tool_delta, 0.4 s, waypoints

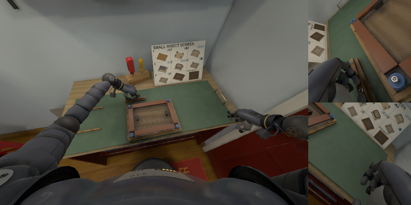R 406 497 213, 0 100 -1, -30 1 95, 17, tips 17 24 107, 17 70 108, 6 43 74, -10 40 66, -21 39 60. L -158 607 458, 0 100 0, -98 0 -19, 11, tips 18 -29 106, 18 -65 108, 7 -44 74, -9 -41 66, -21 -39 59. Base. Head 0 55. Camera 1455, 0 82 57, 100 0 0

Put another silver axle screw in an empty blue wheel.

R500500500500500500500t500499500i500500500m500500500r500500499l500500500 L500500500501500501494t500496500i500505500m500500500r500500500l500500500 B500500500
